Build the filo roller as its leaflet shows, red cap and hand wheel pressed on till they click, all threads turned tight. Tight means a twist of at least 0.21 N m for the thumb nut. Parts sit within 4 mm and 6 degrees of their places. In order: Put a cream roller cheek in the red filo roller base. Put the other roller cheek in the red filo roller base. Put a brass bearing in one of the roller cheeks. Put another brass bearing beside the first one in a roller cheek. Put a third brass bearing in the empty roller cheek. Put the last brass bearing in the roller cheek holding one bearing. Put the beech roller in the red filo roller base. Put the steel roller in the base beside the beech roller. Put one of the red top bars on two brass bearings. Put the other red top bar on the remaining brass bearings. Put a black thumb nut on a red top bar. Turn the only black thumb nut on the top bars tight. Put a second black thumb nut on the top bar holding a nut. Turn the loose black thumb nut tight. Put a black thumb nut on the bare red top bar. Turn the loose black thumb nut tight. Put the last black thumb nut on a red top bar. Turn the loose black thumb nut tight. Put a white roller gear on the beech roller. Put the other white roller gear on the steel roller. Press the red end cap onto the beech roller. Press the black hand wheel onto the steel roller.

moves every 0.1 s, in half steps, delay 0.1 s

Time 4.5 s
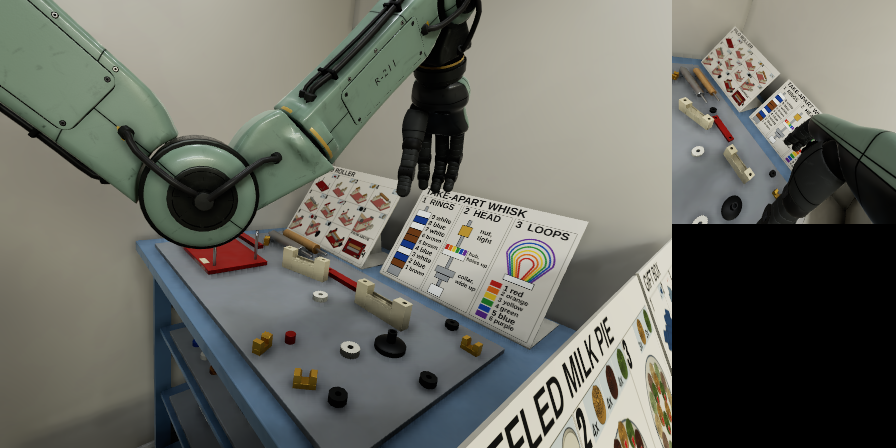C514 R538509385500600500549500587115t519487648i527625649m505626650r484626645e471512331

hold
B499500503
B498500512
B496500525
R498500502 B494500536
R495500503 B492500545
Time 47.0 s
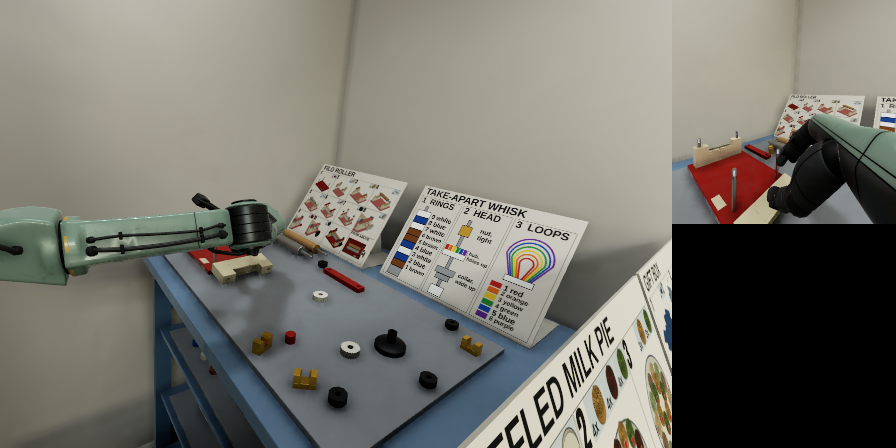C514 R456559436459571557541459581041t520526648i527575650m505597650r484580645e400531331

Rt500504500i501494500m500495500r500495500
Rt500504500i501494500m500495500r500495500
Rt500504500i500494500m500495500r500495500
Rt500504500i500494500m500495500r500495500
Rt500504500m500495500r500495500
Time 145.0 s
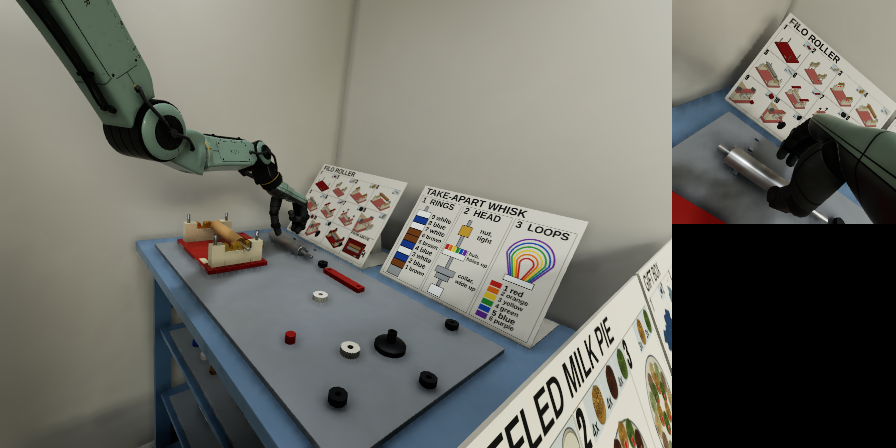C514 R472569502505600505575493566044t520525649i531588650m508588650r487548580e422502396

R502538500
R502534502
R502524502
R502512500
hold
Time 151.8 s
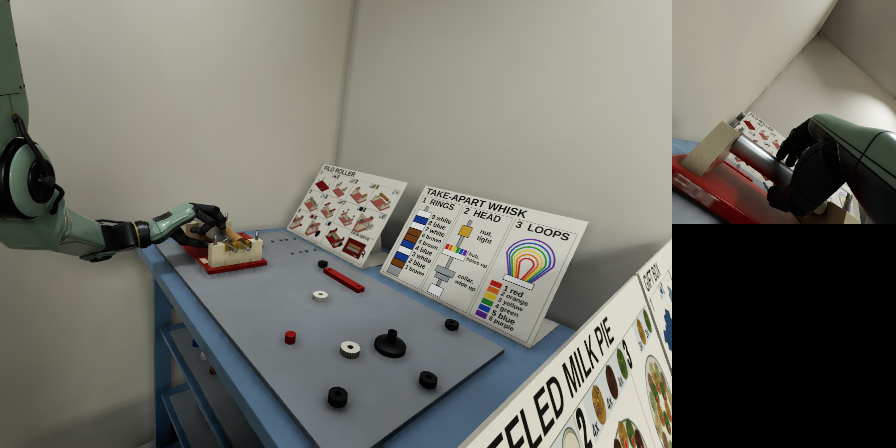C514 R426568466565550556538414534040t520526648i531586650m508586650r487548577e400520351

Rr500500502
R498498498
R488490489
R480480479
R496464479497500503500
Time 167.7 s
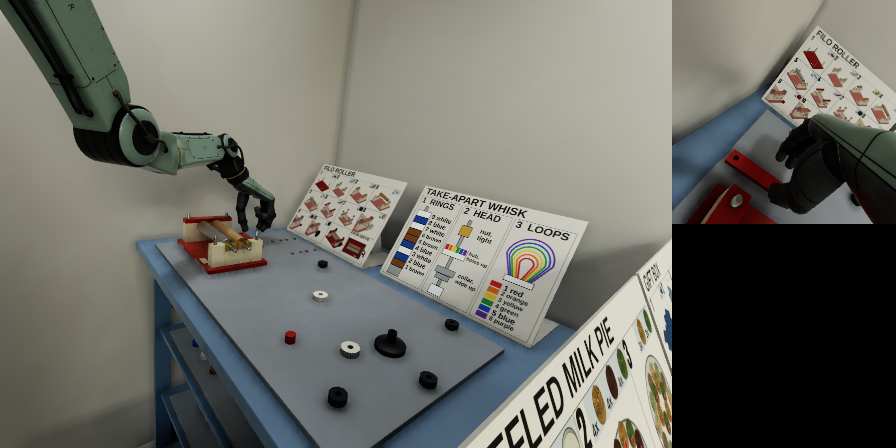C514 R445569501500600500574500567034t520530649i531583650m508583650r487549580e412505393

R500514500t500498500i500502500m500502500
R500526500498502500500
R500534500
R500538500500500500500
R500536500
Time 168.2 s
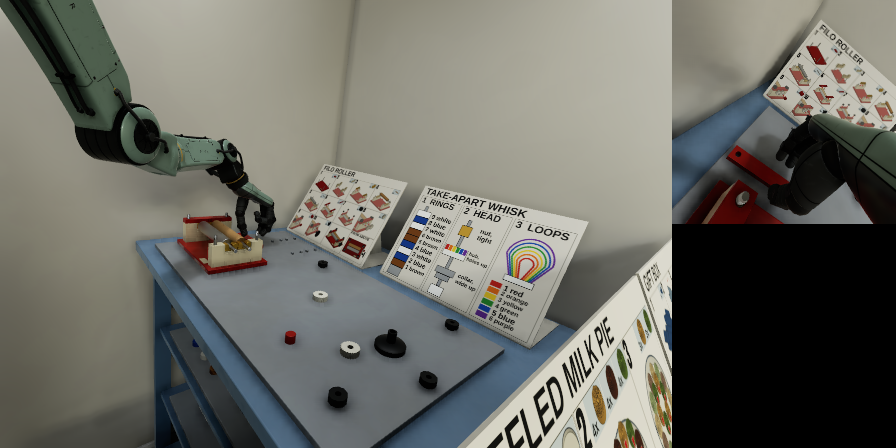C514 R445574501500600499575500566037t520528649i531585650m508585650r487549580e412504394

R500526500
R500512500
hold
hold
Rt500504500i500495500m500496500
Rt500505500i500494500m500494500
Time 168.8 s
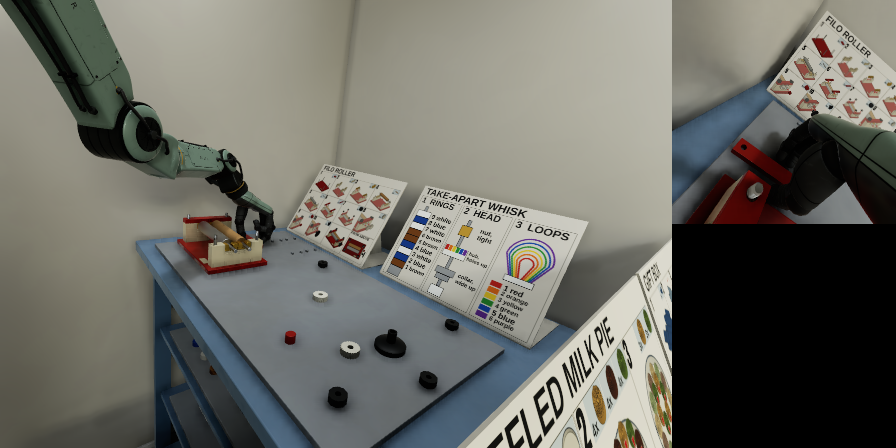C514 R445580501500600500575500567038t520528649i531585650m508585650r487549580e412504395

Ri500494500
Rt500504500i500493499m500494499
Rt500504500i500493500m500494500
Rt500504500i500494500m500495500
Rt500505500i500495500m500495500
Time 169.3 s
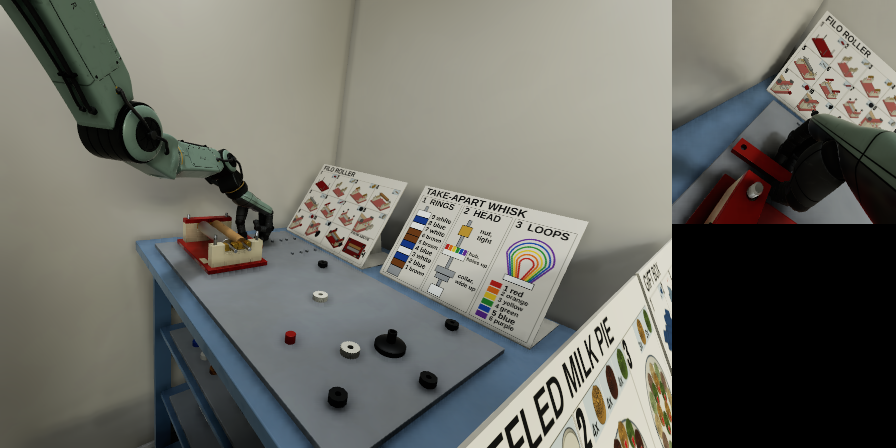C514 R445580501500600500575500567024t520533649i531576650m508576650r487549580e412504395

Rt500501500i500498500m500499500
Rt500508498i499495498m500497498r500500499
Rt501515496i498492497m500494497r500500496
Rt501521494i498490497m500491496
Rr500500496
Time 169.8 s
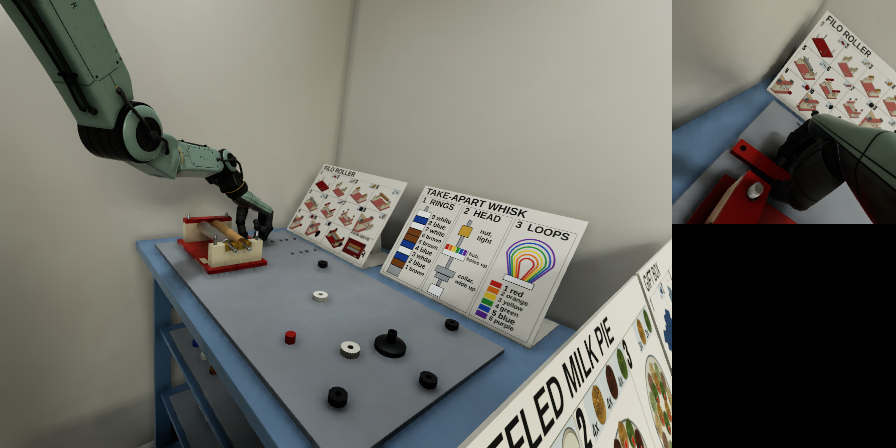C514 R445580501500600500575500567019t520534649i531573650m508573650r487549577e412504395

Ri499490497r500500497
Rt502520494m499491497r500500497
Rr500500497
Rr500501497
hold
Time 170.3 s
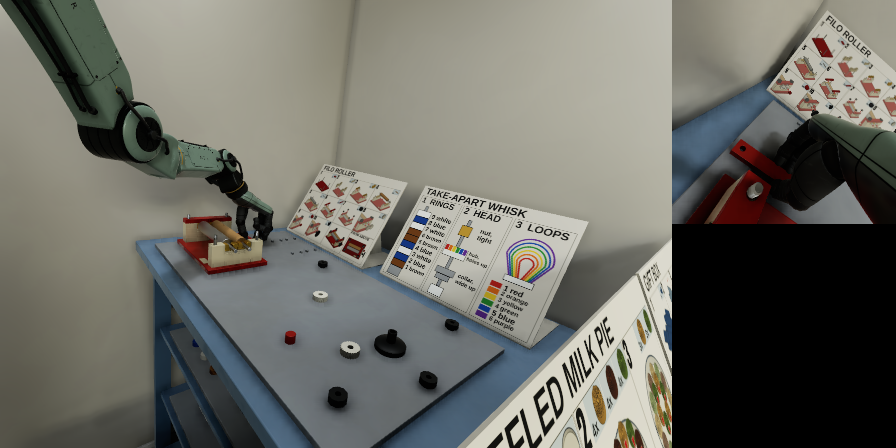C514 R445580501500600500575500567019t520535649i531572650m508573650r487549572e412504395

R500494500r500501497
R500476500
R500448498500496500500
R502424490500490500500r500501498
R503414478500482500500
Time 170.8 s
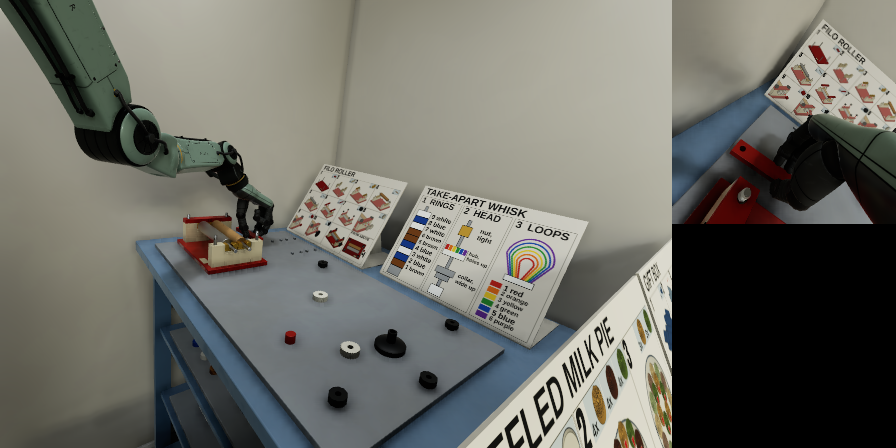C514 R445572501500600500573500568019t520535649i531572650m508573650r487550569e412505393

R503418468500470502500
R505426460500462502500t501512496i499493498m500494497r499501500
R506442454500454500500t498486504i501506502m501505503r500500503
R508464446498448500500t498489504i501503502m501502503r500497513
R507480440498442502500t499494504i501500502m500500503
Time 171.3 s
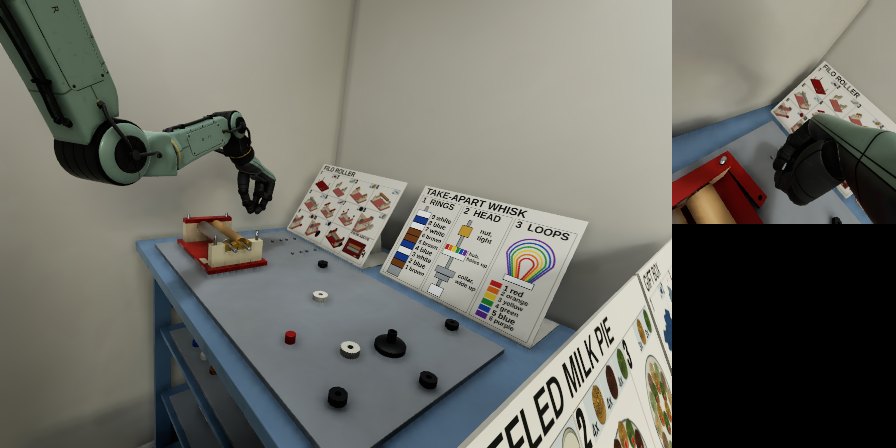C514 R446553491501600501546499589002t520546646i530567649m508567648r486551569e413511381

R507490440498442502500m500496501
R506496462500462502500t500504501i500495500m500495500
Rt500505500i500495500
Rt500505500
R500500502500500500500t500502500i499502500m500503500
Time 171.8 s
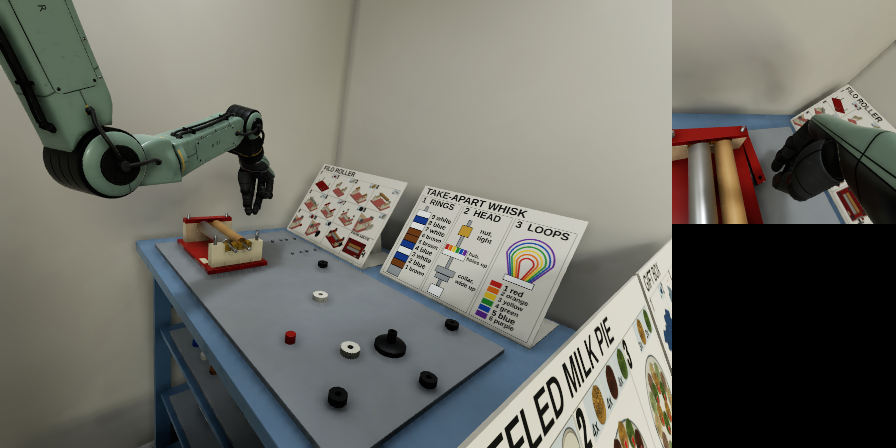C514 R447551481500600500515500599000t519546649i531563650m508562650r487548580e416514373

Rt500497500i499507499m500507500
R500500498t500492500i500511500m500510500
Rt500490500i500512500m500511500
Rt500489500i500511500m500511500
Rt500489500i500511500m500511500
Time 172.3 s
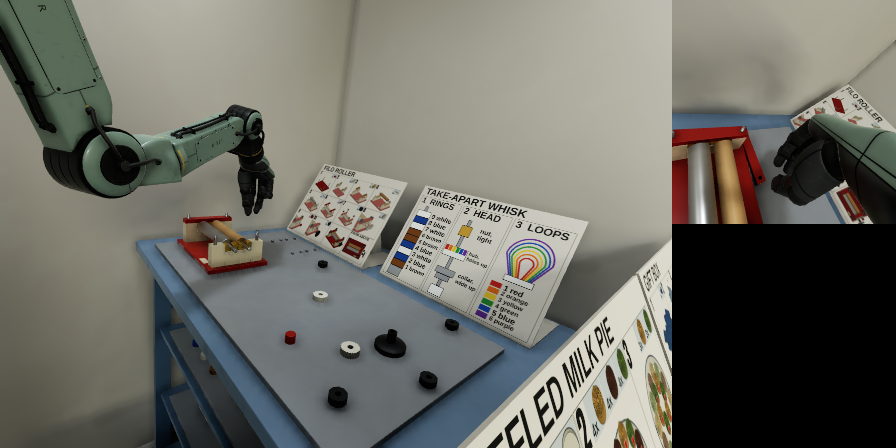C514 R447551481500600500515500599016t519539649i531574650m508574650r487548580e416514373

Rt500490500i500509500m500509500
Rm500506500
hold
hold
hold
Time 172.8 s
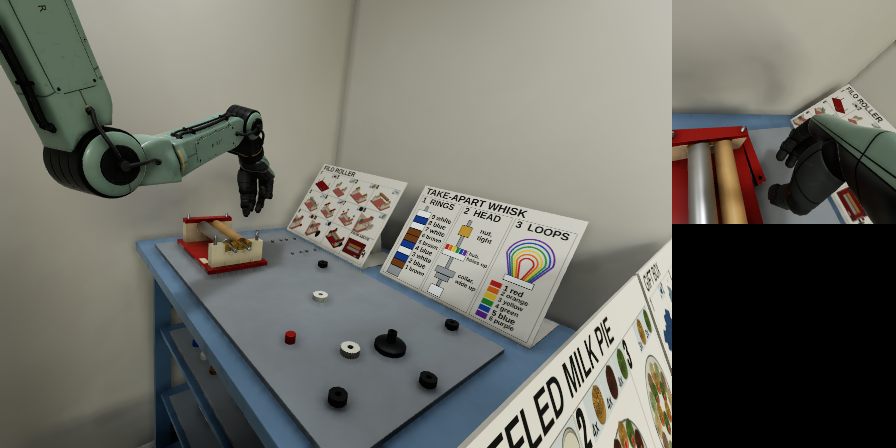C514 R447551481500600500515500599038t519528649i530584650m508585650r487548580e416514373

hold
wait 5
R500498498
hold
hold
R503514507500512500500
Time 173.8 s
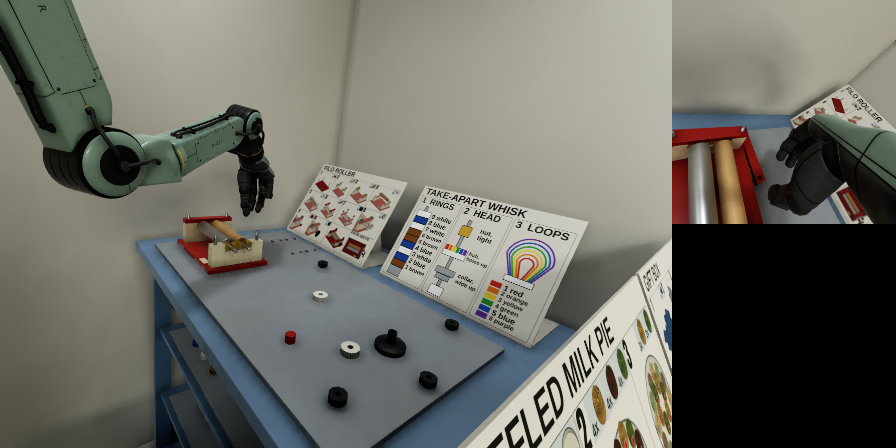C514 R447551481500600500515500599038t519528649i530584650m508585650r487548580e416514373

R505530513500526500500
R507548522500540500500
R512560529500552500500
R514564530500556498500
R514562530500556498500
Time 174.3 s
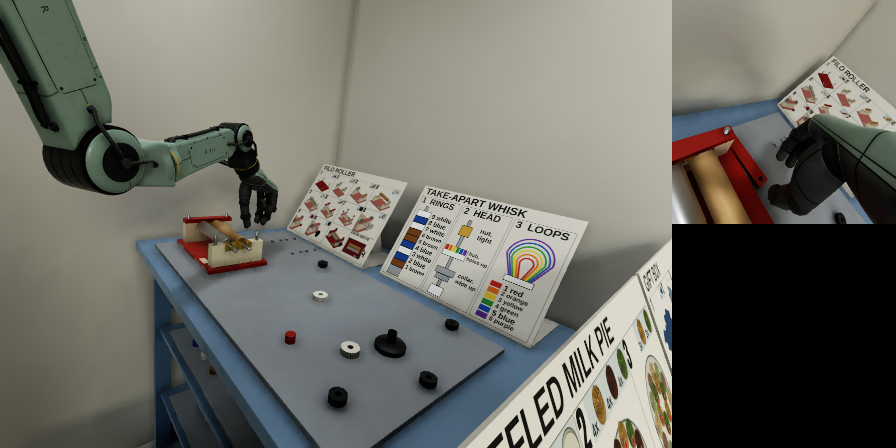C514 R450562486499600500547501588038t519528649i530584650m508585650r487548580e415514375

R509558523500544498500
R505554513500526498500
R503542505500512498500
R500530500
R502516502500498500500
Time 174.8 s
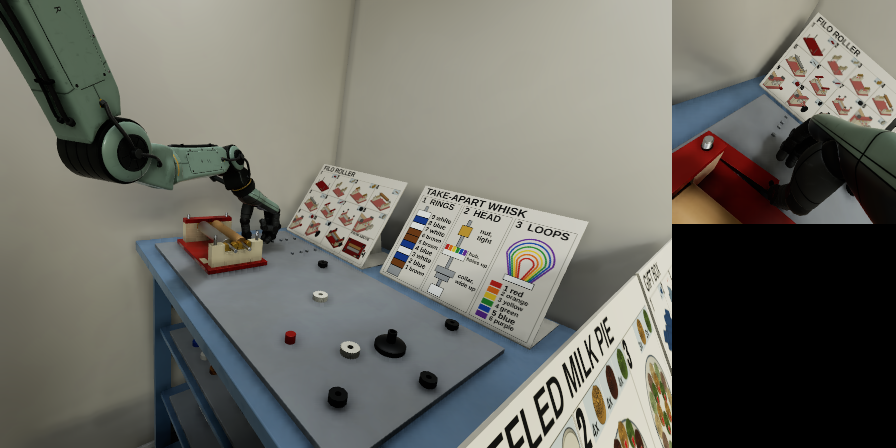C514 R452576490500600499570501571038t519528649i530584650m508585650r487548580e413511383

R505506507500492500500
R509504514502486498500
R512502521502480500500
R511502523500476500500
R513502525500474500500
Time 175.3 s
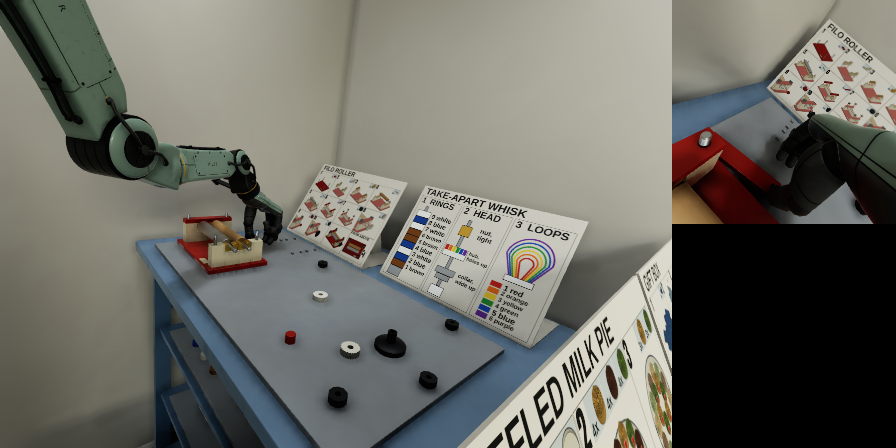C514 R453578494500600500561500580039t519526649i530584650m508585650r487548580e415509385

R511502525500476500500
R509502523502478500500t501502500
R505502515502486500500
R501502504
hold
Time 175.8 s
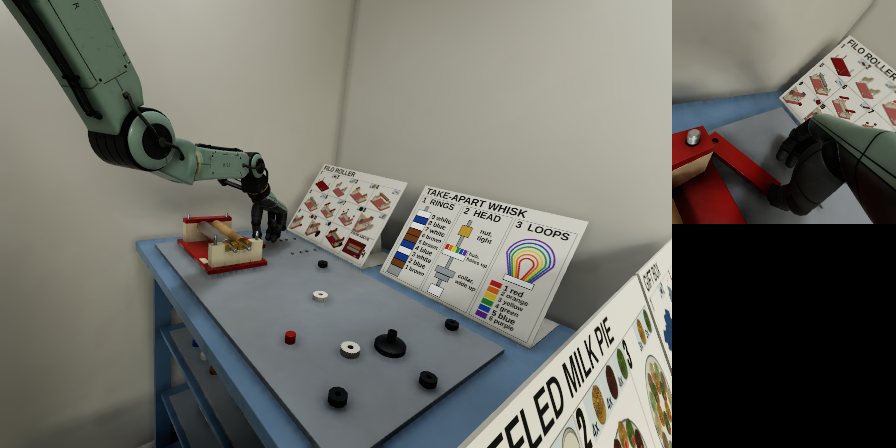C514 R456578499500600499545501589039t519527649i530584650m508585650r487548580e420506390

hold
R500488500
R498474500t500502499
R484466497500504500500t500500499
R471466494498506500500t500499500
R467476493498508502500
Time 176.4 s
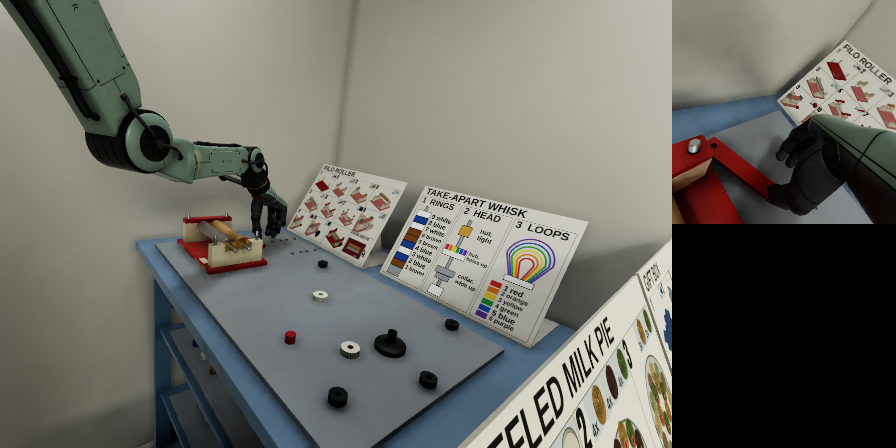C514 R454573499500600500546500589037t520529648i530584650m508585650r487548580e419507389

R473488494498506502500
R484496497498504500500
hold
R500500500
hold
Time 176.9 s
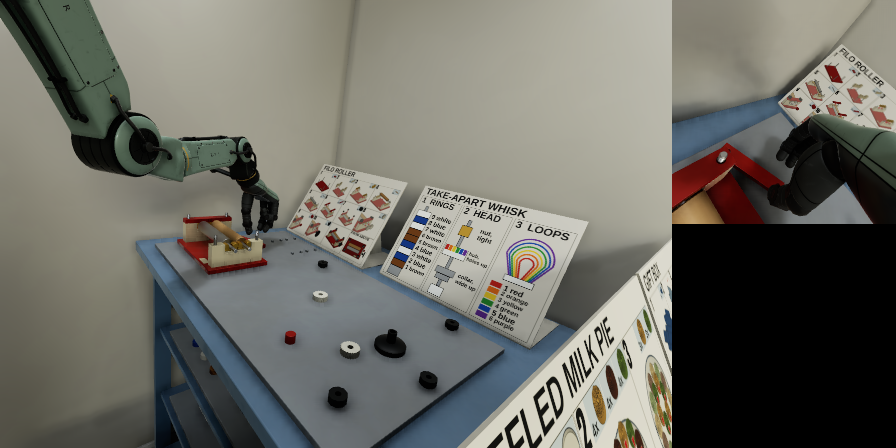C514 R449570498500600498550502586038t520527649i530584650m508585650r487548580e416508387

R500502500
R500512500
R500522500
R500534500
R500538500
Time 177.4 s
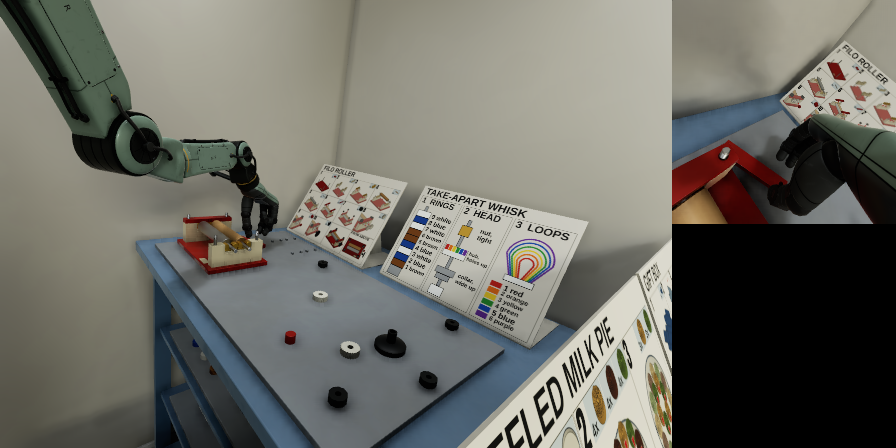C514 R449573498500600498550502586038t520527649i530584650m508585650r487548580e416508387

R500534498
R500524500
R500512500
hold
hold
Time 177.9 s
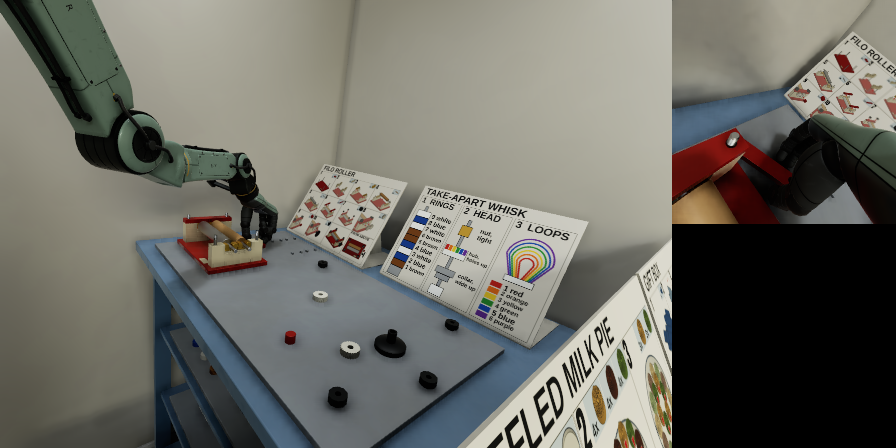C514 R449580498500600498550502586038t520527649i530584650m508585650r487548580e416507388

Rt500503500i500497500m500497500
Rt500505500i500496500m500496500
Ri500496500m500496500
Rt500504500i500495500m500495500
Rt500504500i500496500m500496500
Rt500504500i500495500m500495500
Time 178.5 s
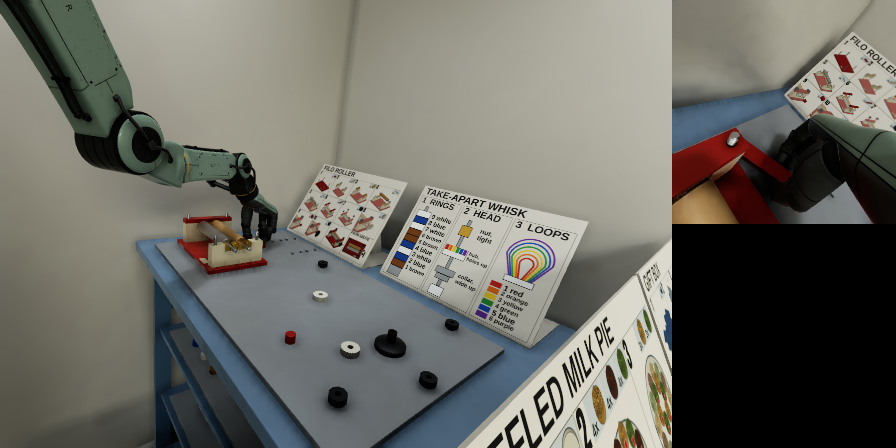C514 R449580498500600498550502586026t520533649i530578650m508578650r487548580e416507388

Rt500504500i500495500m500495500
Rt499504500i500495500m500495500
Rt500504499i500499499m500499499r500500499
R500502500500498502500t501511497i499496498m500497498r500500497
Rt501518494i499493497m499494496r500500496
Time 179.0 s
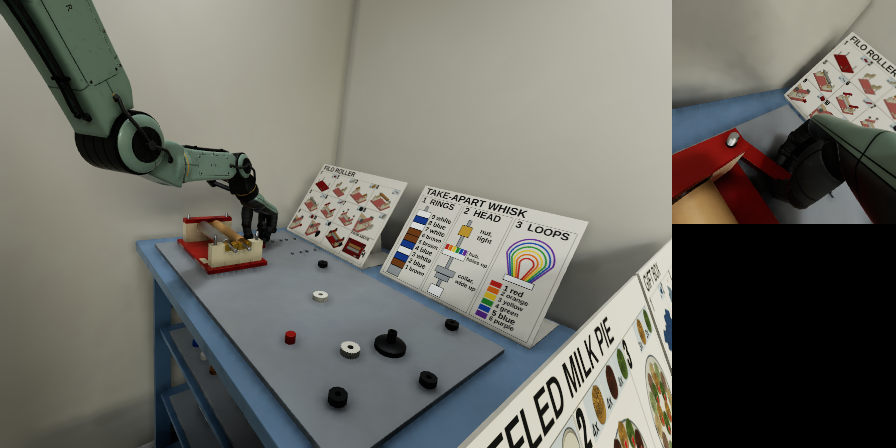C514 R448580498499600498550502587020t520536649i531576650m508576649r487548579e416507388

R500500500500500500500t501518494i499492497m499492497r500500496
Rt501518495i499490498m499491497r500500496
Rr500500497
Rr500500497
Ri499491497r500501497
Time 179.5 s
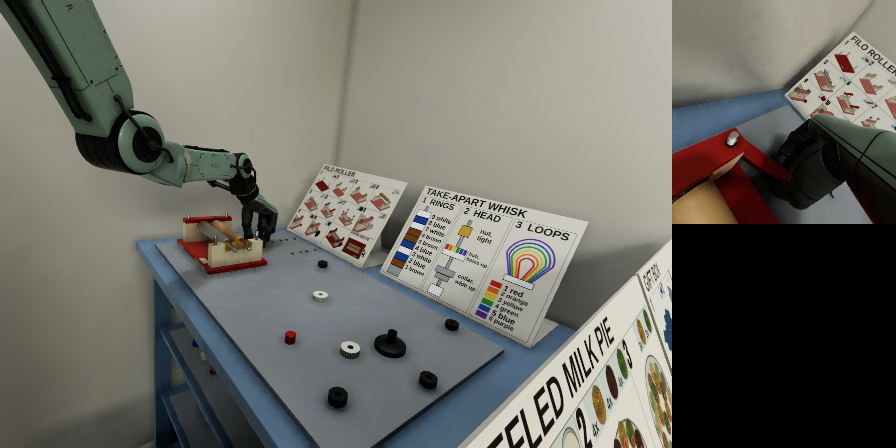C514 R449580498499600498550502587019t520537648i531575650m508575650r487548573e416507388

hold
R500490500r500501497
R500472500
R500446500r500501497
R500422498
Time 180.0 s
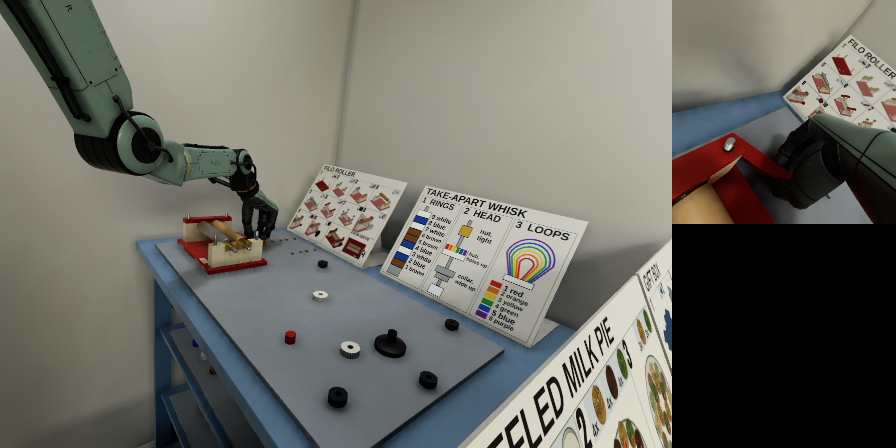C514 R449576498499600498550502587019t520537649i531575650m508575649r487550569e416508388

R503410488500490500500
R504412470500474500500t502518494r500502499
R506426452500458502500
R507444442500448502500
R508460436500442502500
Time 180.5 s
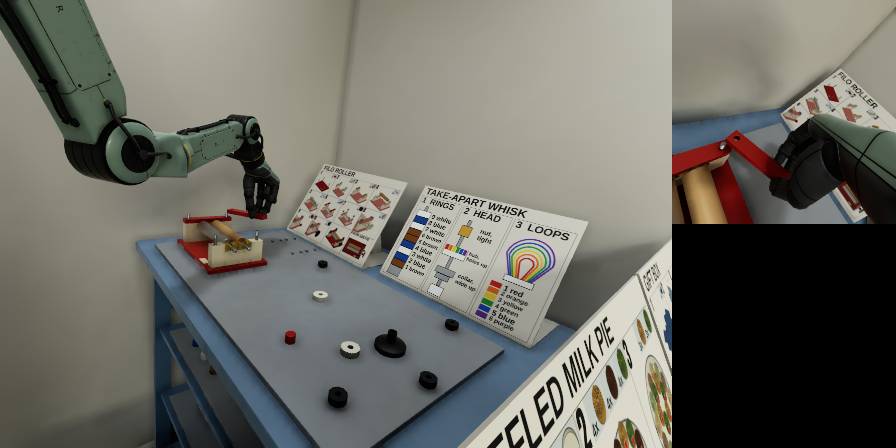C514 R449554490500600499529501596019t523537648i531577650m508573649r486552567e417511382

R509478432500438502500
R509492430500438502500
R510500426500434502500
R510498424500432502500
R510500424500432502500t499518495i498490497m500493498
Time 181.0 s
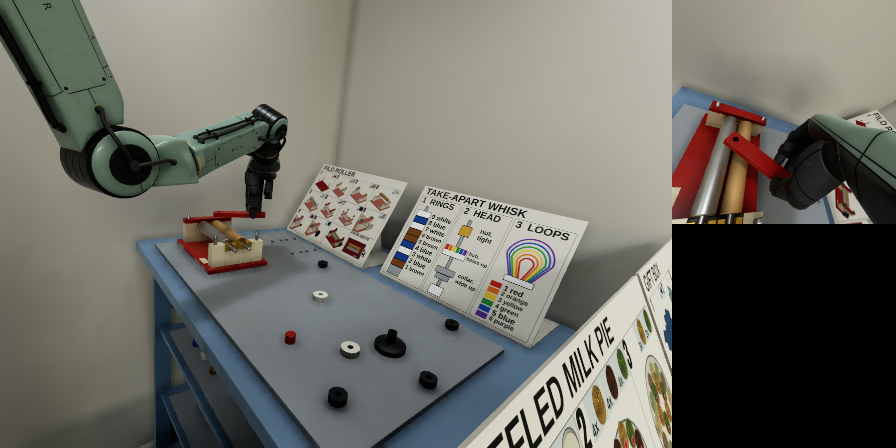C514 R452550469501600500464500593019t521537648i531576650m508574649r486552567e423513372

R510504428500436502500
R509518451498456502500
R505530477498478502500
R500524492498490502500
hold
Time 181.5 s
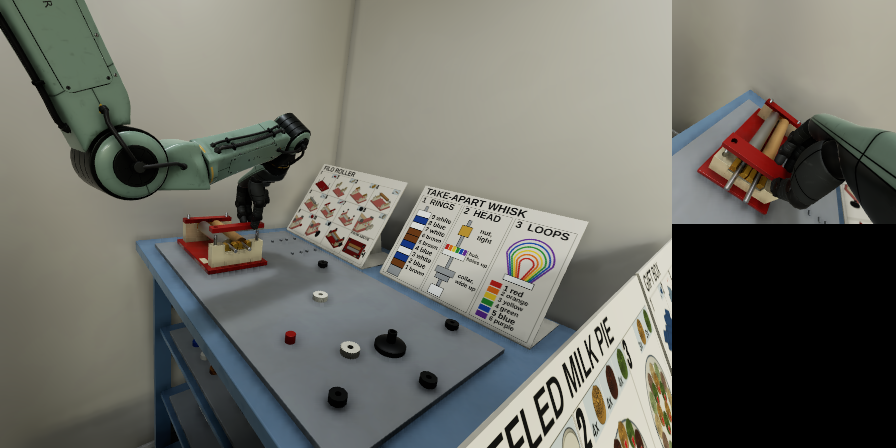C514 R453554458500600501435500576019t519537649i530575650m508575650r486552567e426513371

hold
hold
R502502500494500501500
R502506502489498502500
R502514502491498502500
R500520500
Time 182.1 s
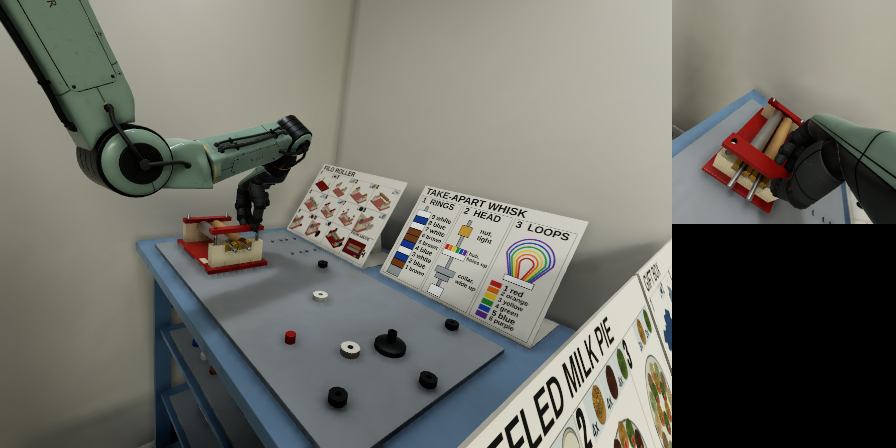C514 R453555458499600496434502575019t519537649i530575650m508575650r486552567e428512373

R500524498
R500524498
R500514500
R500506500
hold
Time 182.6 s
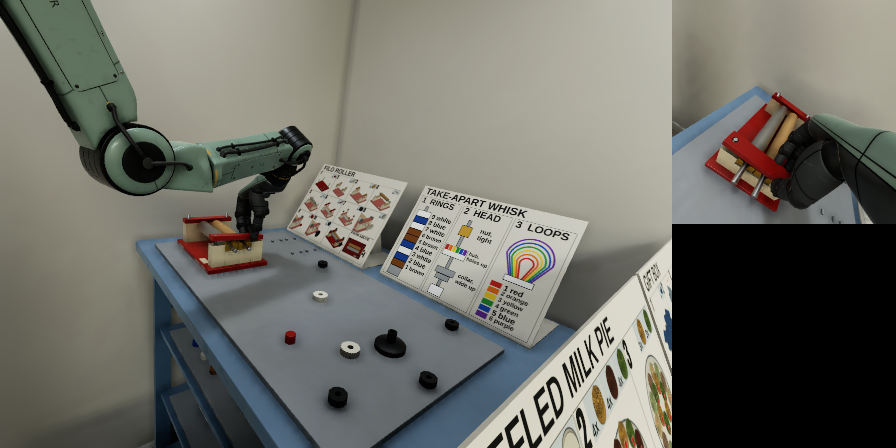C514 R454561458499600495434503575019t519537648i530575650m508575650r486552567e428512373

Rt502517495m500491496
Rt501513496i499493498m500493497
Rt500505499i500498499m500498499
Rt500499500i500501500m499500500
Rm500501500
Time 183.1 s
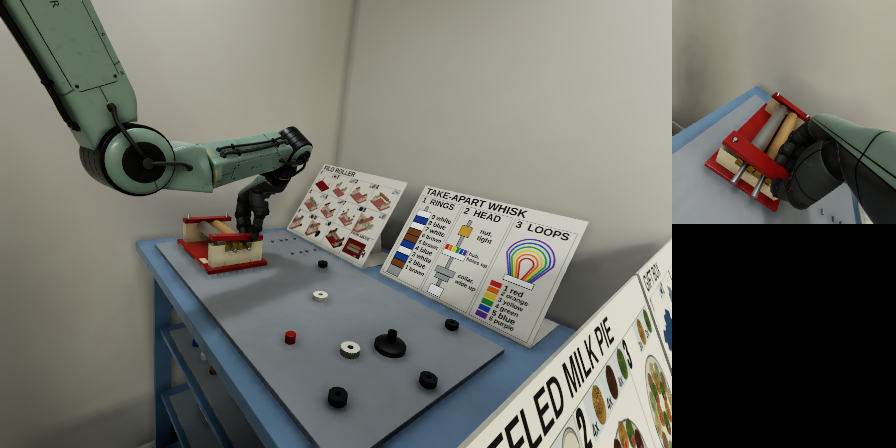C514 R454561458499600495434503575019t519537649i530575650m508575650r486552567e428512373

Ri500501500m500501500
Rt500499500i500501500m500501500
Rt500498500i500504500m500503500
Rt500494500i500508501m500507500r500498504
Ri500509501m500506500r500497507
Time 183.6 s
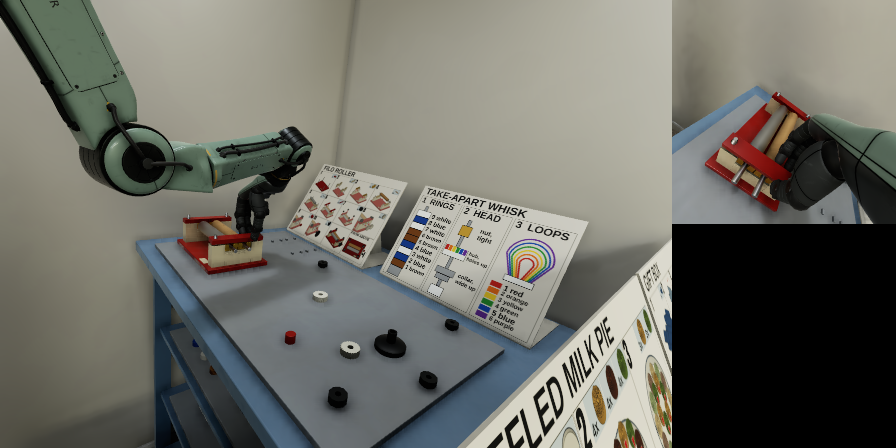C514 R454561458499600495434503575024t519534649i530577649m508577650r486552567e428512373

Rt500497500i501508501r500497508
Ri501507500r500499507
Rr500499505
Rm500499499r500500504
hold
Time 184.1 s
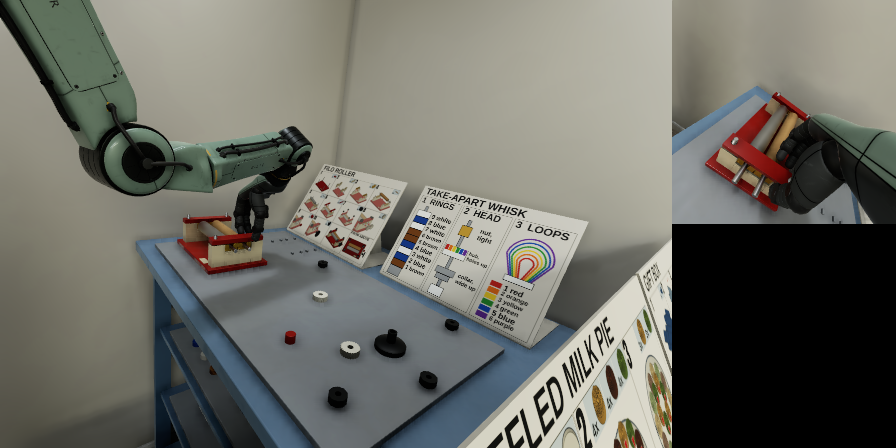C514 R454561458499600495433503575036t519530649i531585650m508583650r487549577e428512373

R500498500i500501501
R500484500
R504470501500502500500i500498500
R519464506500512500500i500496500
R541468511500526498500
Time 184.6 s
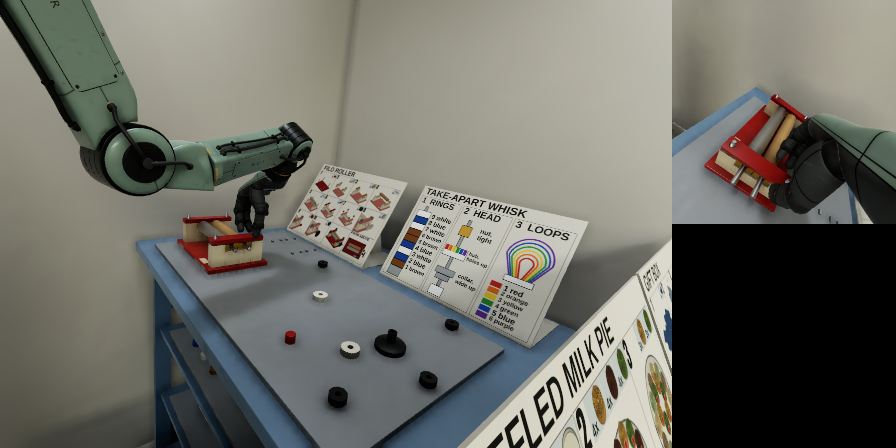C514 R454558458499600495434503575036t519530649i531587650m508582649r487549579e428512373

R568484517502540498500
R588504519502552498500i500499500
R598526521502560498500
R599538524503562497500
R599544524503562497500
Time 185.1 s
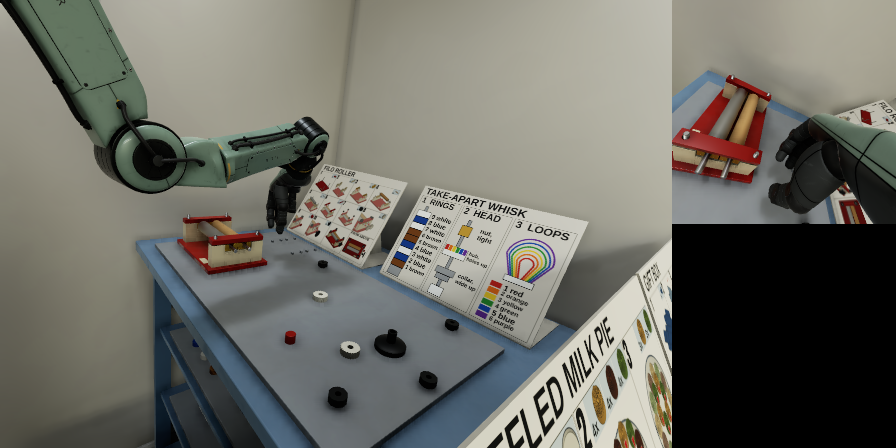C514 R473556463498600496469503595034t519530649i531583650m508582649r487549579e433510373

R597544523503562495500
R589540522503556495500
R578534519503548495500
R558528515503536495500
R537518510503524497500
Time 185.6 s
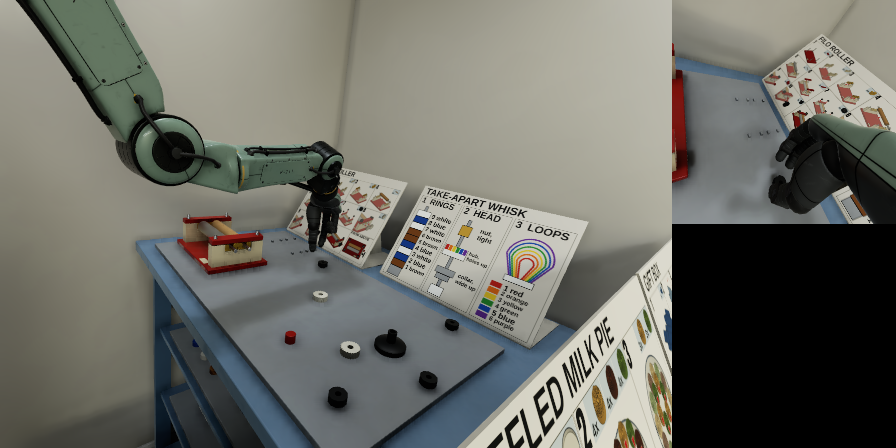C514 R500568469498600499526502597034t519530649i531583650m508582649r487549579e439506377

R518510504501512496500
hold
hold
hold
R498512500t500499500i500501500m500502501
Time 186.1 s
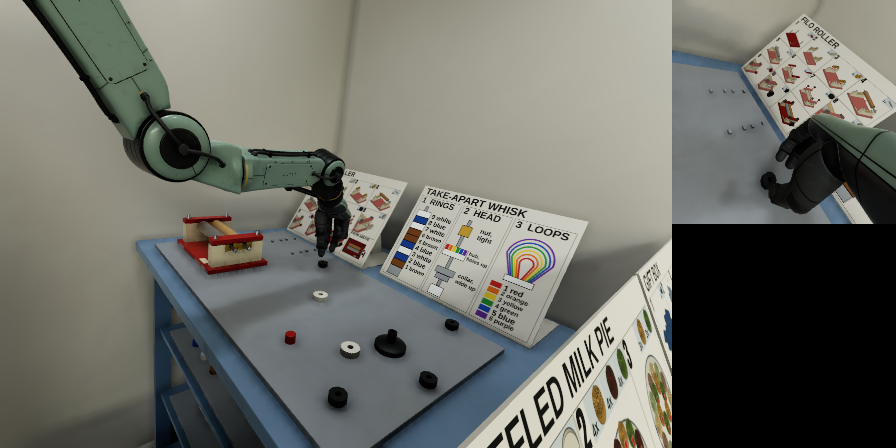C514 R503570470500600500533500594034t519530649i531583650m508582649r487549579e439506378

R498524500t500496500i500504500m500504501
R498534500m500504500
R500536500
R500532500
R500524500
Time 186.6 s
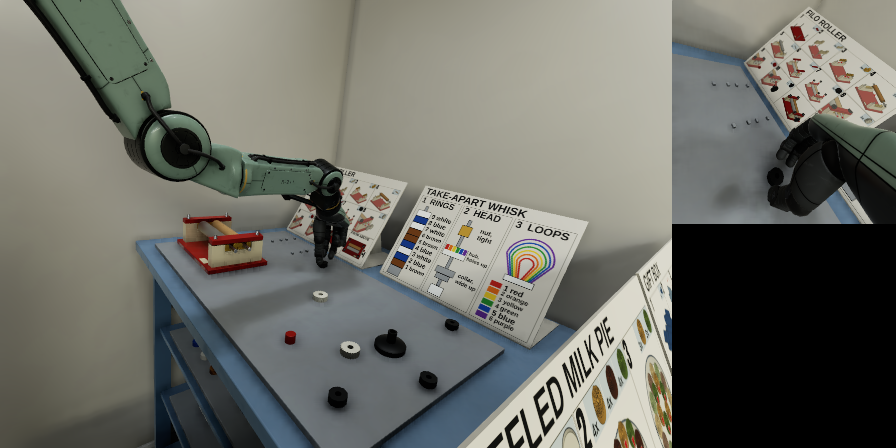C514 R503576470500600499533501594041t519526649i531587650m508586650r487549579e440506378

R500514500t501500500
hold
hold
hold
Rt500504500i500495500m500497500
Rt500505500i500494500m500495500
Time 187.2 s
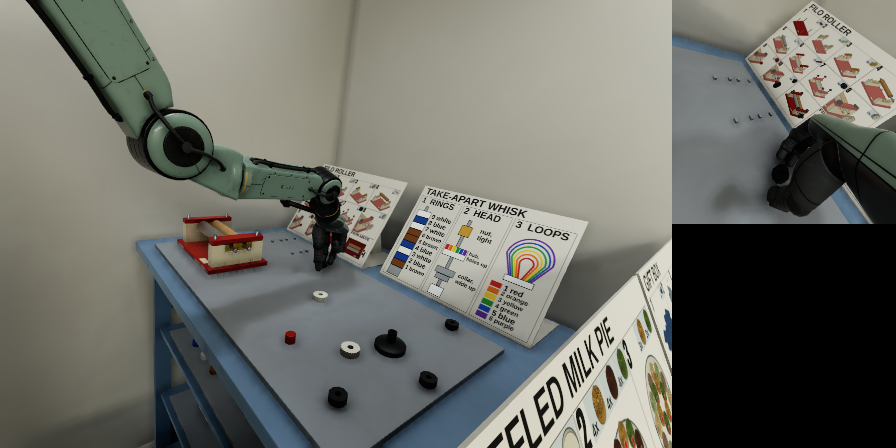C514 R503580470500600500533500594042t520526649i531587650m508587650r487549579e440505379

Rt500505500i500493500
Rt500505500i500493500m500495500
Rt500504500i500493500m500495500
Rt500504500i500493500m500495500
Rt500504500i500493499m500495500
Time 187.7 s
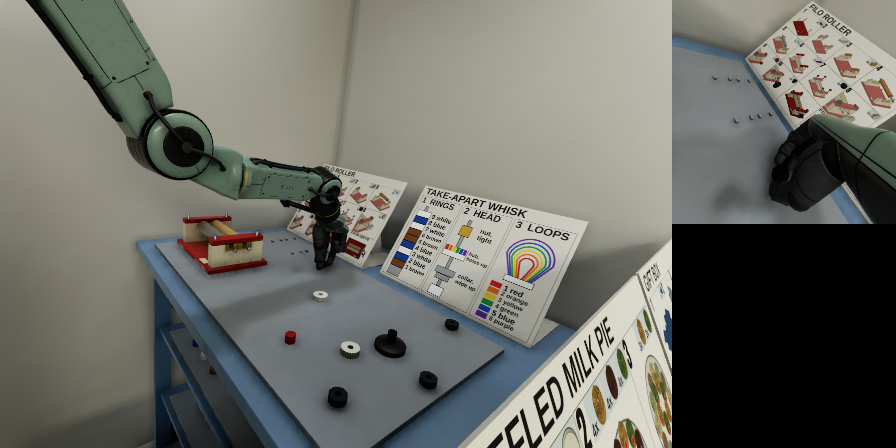C514 R503580470500600500533500594025t520533649i531576650m508579650r487549579e440505379

Rt499500500i500498499m500495500
Rm500495500
Rm500498500
Rt501508498i499496499m500499499r500500499
Rt502514497i499494499m500498498r500500496
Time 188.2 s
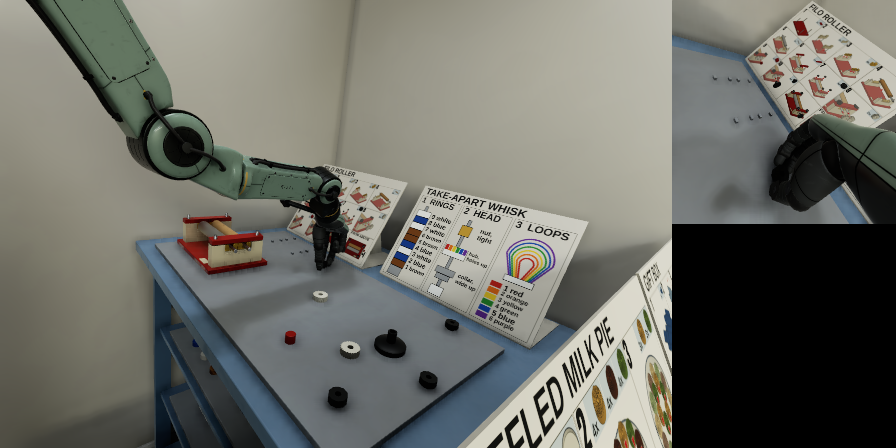C514 R503580470500600500533500594022t519533649i531574650m508574650r487549579e440505379

Ri499494499m500497498
Rt501512497i499493498m500496498r500500496
Rm500495498r500500497
Rr500500497
Rr500501497
